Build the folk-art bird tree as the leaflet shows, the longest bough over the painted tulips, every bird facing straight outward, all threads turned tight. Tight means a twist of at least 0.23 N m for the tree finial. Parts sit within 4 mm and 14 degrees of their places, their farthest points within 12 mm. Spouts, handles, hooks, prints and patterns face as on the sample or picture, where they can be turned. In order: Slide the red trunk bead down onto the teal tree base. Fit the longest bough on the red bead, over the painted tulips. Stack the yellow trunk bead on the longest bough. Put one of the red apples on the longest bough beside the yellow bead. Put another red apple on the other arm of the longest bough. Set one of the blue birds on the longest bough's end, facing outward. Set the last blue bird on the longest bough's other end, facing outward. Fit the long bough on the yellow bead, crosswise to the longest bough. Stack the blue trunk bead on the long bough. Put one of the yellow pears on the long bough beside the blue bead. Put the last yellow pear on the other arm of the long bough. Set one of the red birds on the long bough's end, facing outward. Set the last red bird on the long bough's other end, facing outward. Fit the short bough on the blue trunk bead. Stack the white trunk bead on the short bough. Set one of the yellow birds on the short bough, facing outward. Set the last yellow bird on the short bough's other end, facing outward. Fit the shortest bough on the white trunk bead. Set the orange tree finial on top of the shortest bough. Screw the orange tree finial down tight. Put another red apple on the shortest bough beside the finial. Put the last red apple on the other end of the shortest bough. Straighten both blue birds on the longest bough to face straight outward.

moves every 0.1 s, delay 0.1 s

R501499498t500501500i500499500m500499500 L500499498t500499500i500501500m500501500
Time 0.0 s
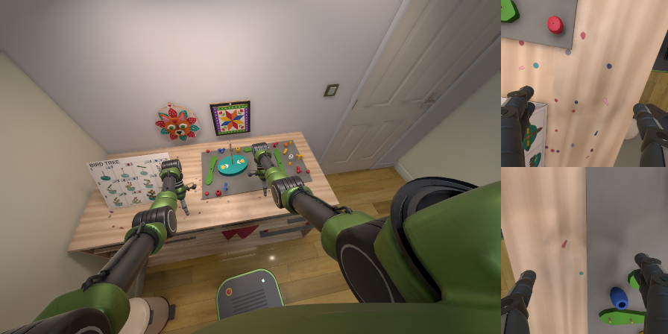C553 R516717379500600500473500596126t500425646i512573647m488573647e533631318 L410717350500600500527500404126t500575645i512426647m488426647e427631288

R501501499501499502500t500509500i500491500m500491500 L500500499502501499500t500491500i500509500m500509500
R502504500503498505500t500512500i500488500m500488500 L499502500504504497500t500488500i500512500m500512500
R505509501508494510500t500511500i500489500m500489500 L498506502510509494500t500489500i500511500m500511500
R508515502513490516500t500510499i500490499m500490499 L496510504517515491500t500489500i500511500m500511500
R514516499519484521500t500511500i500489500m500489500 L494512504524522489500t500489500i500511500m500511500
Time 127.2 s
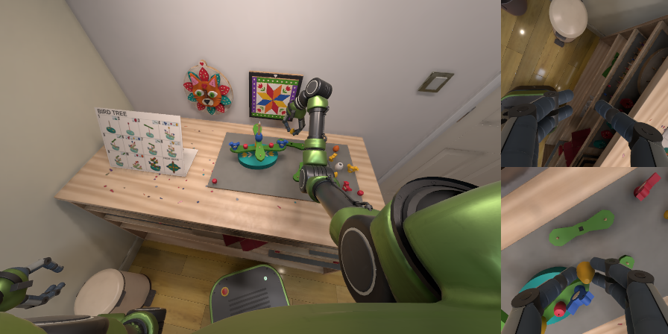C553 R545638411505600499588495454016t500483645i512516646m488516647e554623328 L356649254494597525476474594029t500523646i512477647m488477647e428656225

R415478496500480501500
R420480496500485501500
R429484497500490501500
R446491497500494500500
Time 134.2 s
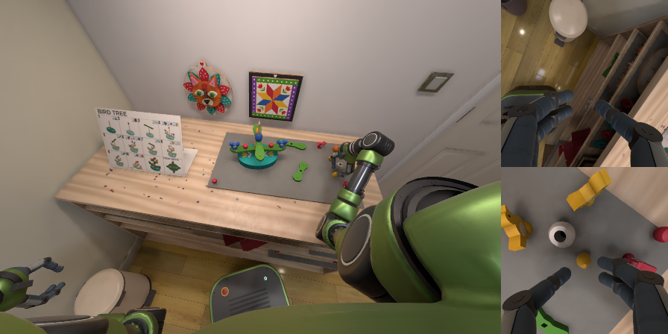C553 R606664367502600496546495411035t500473646i512525647m488526646e573648290 L355649255494597525476474594029t500523646i512477647m488477647e428656225

R499517501
R500520500
R500519499
R500515499t500505500i500496500m500496500
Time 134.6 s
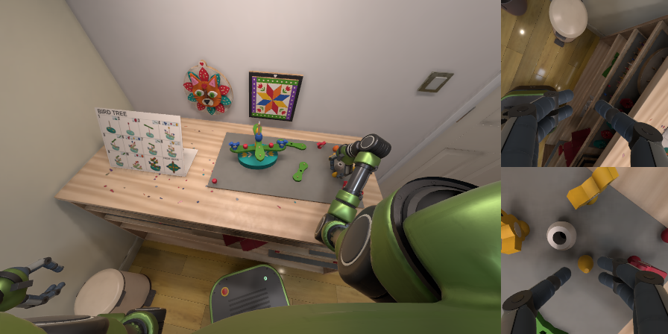C553 R605669368502600495546495411035t500473646i512525647m488526646e571649288 L355649255494597525476474594029t500523646i512477647m488477647e428656225

R500509499t500506500i500495500
Ri500495500m500496500
Rt500506500i500495500m500496500
Rt500506500i500495500m500496500
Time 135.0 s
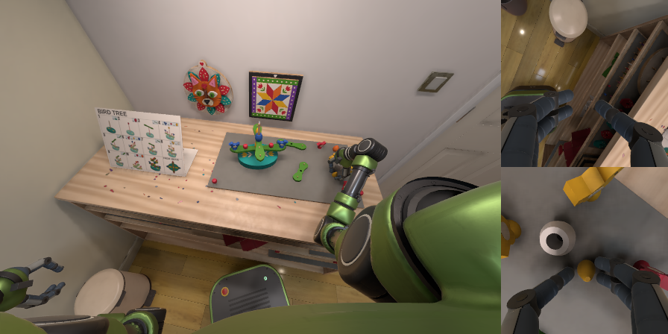C553 R605672368502600496546495411025t500479646i512521647m488522646e571650287 L355649255494597525476474594029t500523646i512477647m488477647e428656225

Rt500506500i500495500m500496500
Rt500506500i500495500m500496500
Rt500500499i500500499m500496500
Ri500500499m500496500
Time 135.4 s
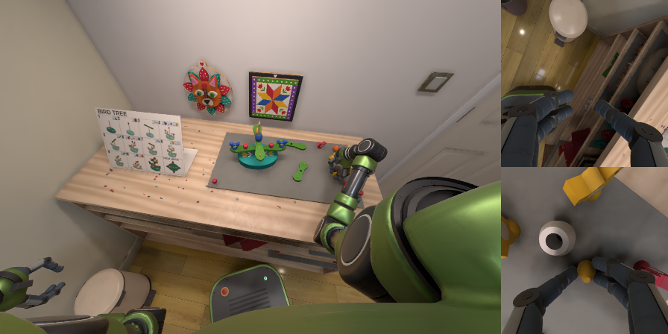C553 R605672368502600496546495411017t500484646i512518647m488517646e571650287 L355649255494597525476474594029t500523646i512477647m488477647e428656225

Rt500504499i500497499m500500499
Rt500508498i500494499m500499499
Ri500495499
Rm500497500
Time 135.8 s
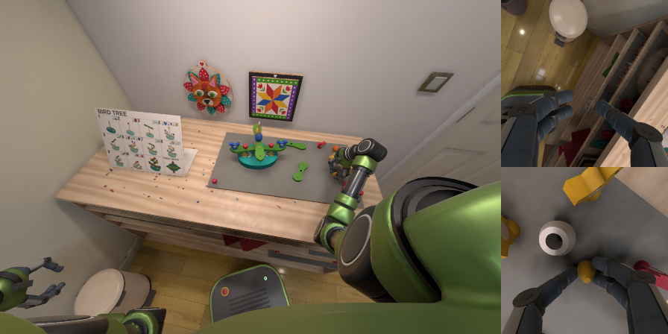C553 R605672368502600496546495411016t500485646i512518647m488517646e571650287 L355649255494597525476474594029t500523646i512477647m488477647e428656225

Rt500505498i500494498m500497499
hold
hold
R501495499m500497499 L501497505
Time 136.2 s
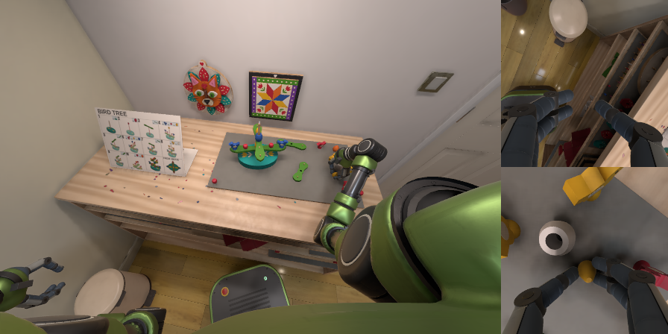C553 R605672368502600496546495411016t500485645i512518647m488517646e571650287 L355649255494597525476474594029t500523646i512477647m488477647e428656225

R501489499 L501494513
R500475499 L502488528
R500462499 L504482543500501500500
R500454500m500496499 L505476559500502500500
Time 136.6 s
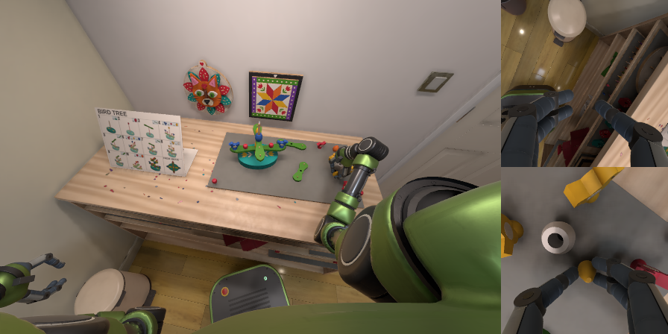C553 R605666368502600496546495411016t500485645i512518647m488517646e572649289 L356646262494597525476475594029t500523646i512477647m488477647e426656227

R500456500i500493498 L506471571501504500500
R500466499t500506498 L507468578501504500500
R500478499 L508467580501505500500
L508468578501504500500
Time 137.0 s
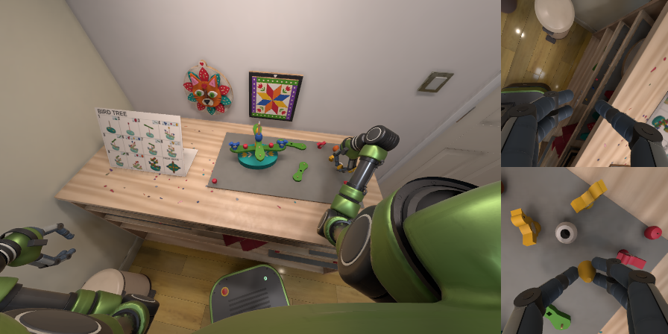C553 R605655368502600496546495411015t500485645i512518647m488517646e575646294 L357638283495597525479475594029t500523646i512477647m488477647e416653236

L507470573501503500500
L506475559501502500500
L504481543
L503488525
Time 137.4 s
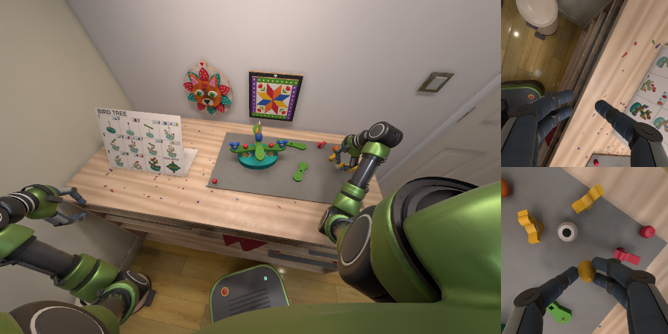C553 R606653368502600496546495411015t500485645i512518647m488517646e575646294 L360628307496597525483475595029t500523646i512477647m488477647e408647248

R500499498 L502493513
L501497505
L500498502
hold
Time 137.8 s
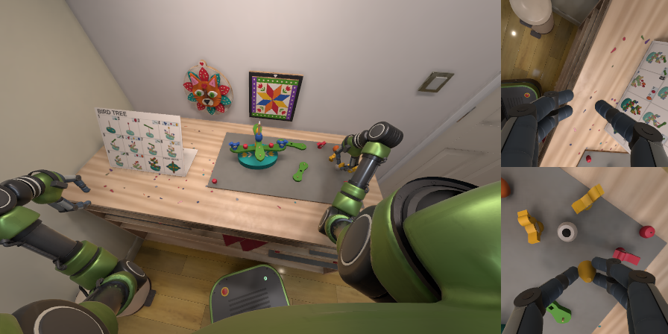C553 R606653368502600496546495411015t500485645i512518647m488517646e575646294 L360626311496597525483474595029t500523646i512477647m488477647e407646251

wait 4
L500500498
L500500497
hold
hold
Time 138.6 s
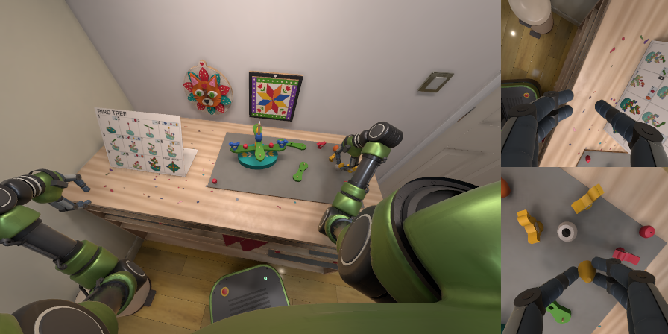C553 R605653368502600496546495411015t500485645i512518647m488517646e575646294 L360626311496597525483474595029t500523646i512477647m488477647e407646250

hold
hold
B500500498
B500500491
L500499499 B500500479
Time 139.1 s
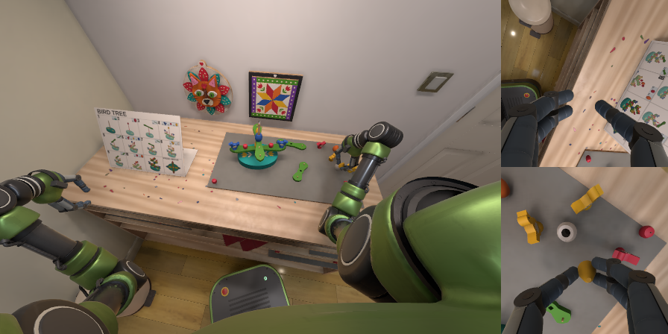C553 R606653368502600496546495411015t500485645i512518647m488517646e576646294 L360627311496597525483474595029t500523646i512477647m488477647e407646250

B500500466
B500500455
B500500446
B500500438
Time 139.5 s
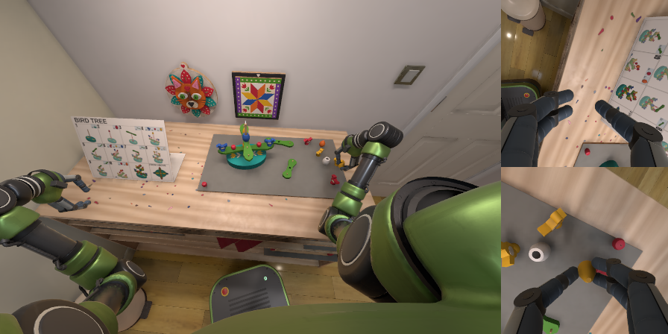C553 R606653367502600496546495411015t500485645i512518647m488517646e574646296 L360626311496597525483474595029t500523646i512477647m488477647e407646248

B500500430
B500500424
B500500420
B500500417
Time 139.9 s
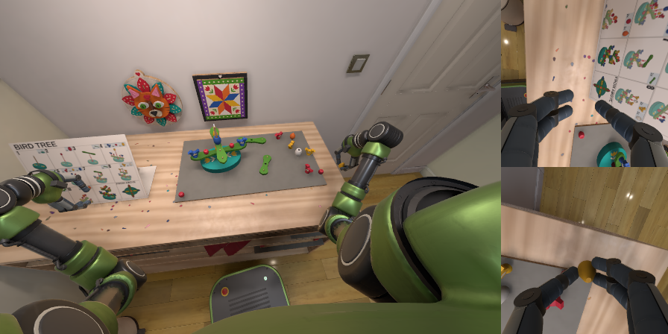C553 R606653367502600496546495411015t500485645i512518647m488517646e573646296 L360626311496597525483474595029t500523646i512477647m488477647e406646248

B500500416
B500500417
B500500421
B500500425
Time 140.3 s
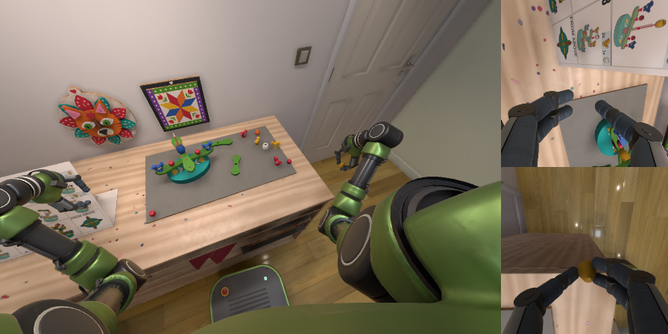C553 R605653367502600496546495411015t500485645i512518647m488517646e575646294 L360626311496597525483474595029t500523646i512477647m488477647e407646250

B500500431
B500500438
B500500448
B500500458
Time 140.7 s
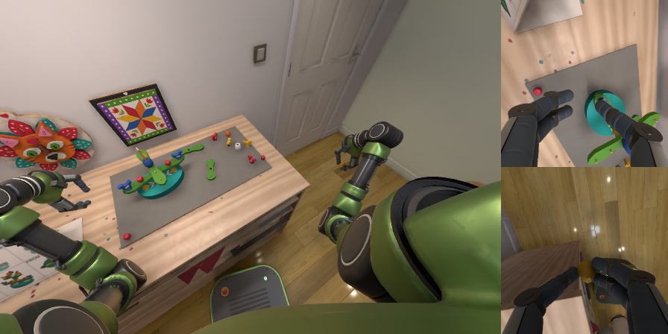C553 R605653367502600496546495411015t500485645i512518647m488517646e575646294 L360626311496597525483474595029t500523646i512477647m488477647e407646250

B500500468
Rt500505499m500495498 B500500479
hold
hold
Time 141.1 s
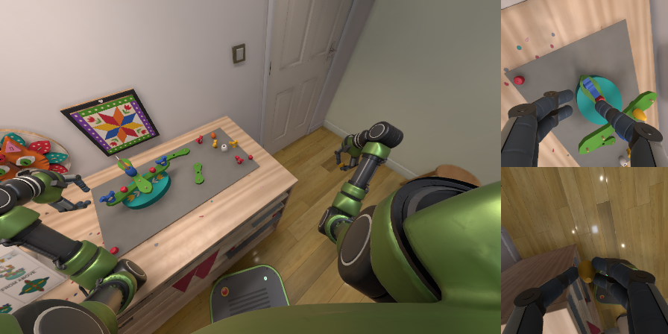C553 R605653368502600496546495411015t500484646i512517647m488516646e575646294 L360626311496597525483474595029t500523646i512477647m488477647e407646251

hold
R492498499 B500500499
R482497499
R463495499500499500500
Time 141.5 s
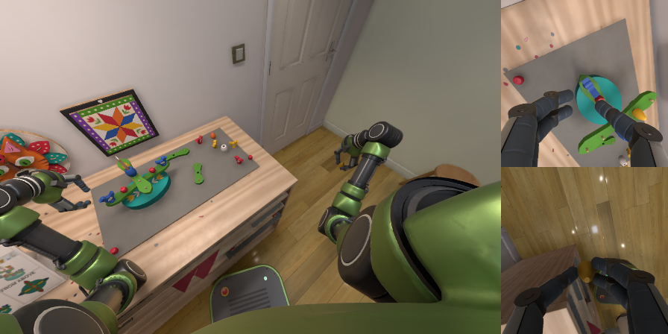C553 R604653368502600496546495411015t500484646i512517647m488516646e574646294 L360626311496597525483474595029t500523646i512477647m488477647e407646251

R445493499501498500500
R428492498501496500500
R418490498502494500500
R414490498502491500500
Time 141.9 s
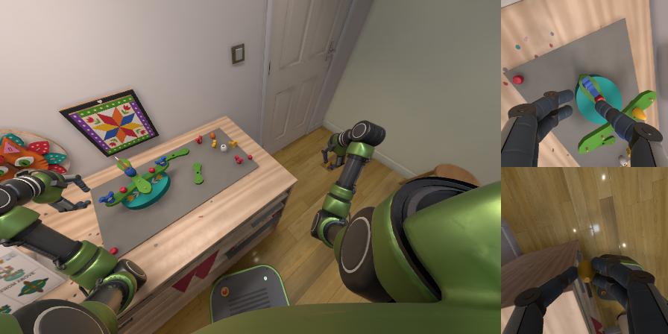C553 R583650367503600497549496413015t500484646i512517647m488516646e566649292 L360626311496597525483474595029t500523646i512477647m488477647e407646251

R413490498502489500500
R413490498501487500500
R412490498501486501500
R412490498500485501500
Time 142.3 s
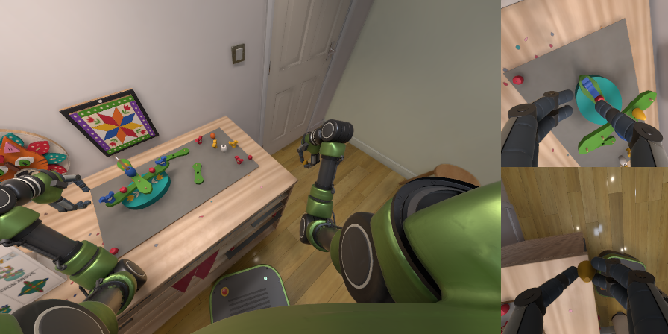C553 R555647367504600499560497420015t500484646i512517647m488516646e556650291 L360626311496597525483474595029t500523646i512477647m488477647e407646251

R412490498500483501500
R413489498500482501500
R412490498500481501500
R413490498500480501500
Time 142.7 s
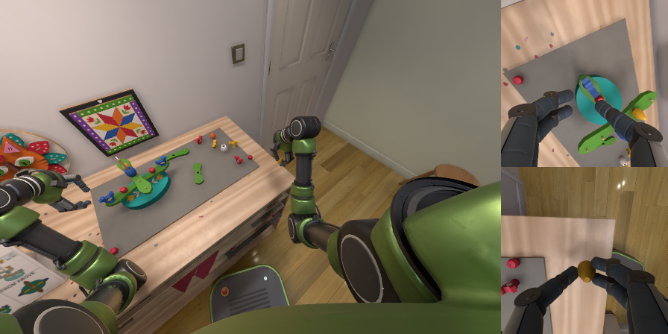C553 R522644366504600500577497436015t500484646i512517647m488516646e546649294 L360626311496597525483474595029t500523646i512477647m488477647e408646251

R412490497500480501500t500507497m500497499
R413490495499479501500
R413489491499479501500
R414489486499479500500
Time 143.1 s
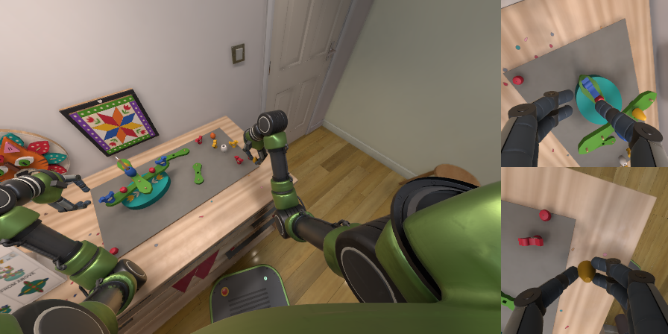C553 R494641364504600499589496455015t500485646i512517647m488516646e534645299 L360626311496597525483474595029t500523646i512477647m488477647e408646250

R415489482499479500500
R415489478499479500500
R416490476499480500500
R416490475500481500500
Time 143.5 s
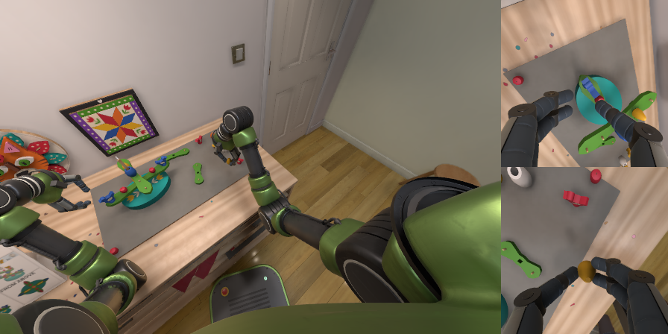C553 R469638358505600499597495475015t500485646i512517647m488516646e520639301 L360626311496597525483474595029t500523646i512477647m488477647e408646250

R417490475500482500500
R417489475500482501500
R417489475500483501500
R417489475500485501500
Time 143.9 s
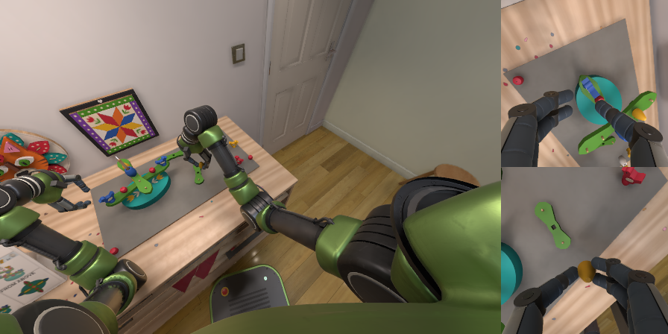C553 R442635350506600500600494495015t500485646i512517647m488516646e505631301 L360627311496597525483474595029t500523646i512477647m488477647e408646250

R417489475500487500500
R417489475500488501500
R417490475500490501500
R419491476500492501500
